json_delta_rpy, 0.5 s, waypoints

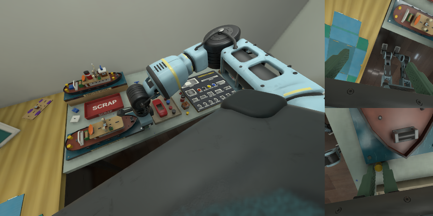R 428 -103 21, 0 0 -100, 99 -12 0, 15. L 399 297 402, 0 0 -100, 0 -100 0, 110. Base. Head -32 54. Camera 169 -39 516, 49 -31 -81, -54 -84 0

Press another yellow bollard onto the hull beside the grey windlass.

{"right": {"position": {"x": -0.1, "y": 0.0, "z": 0.0}, "grip": 0.08}, "base": {"forward": 0.1, "left": 0.0, "turn_left": 0.0}}
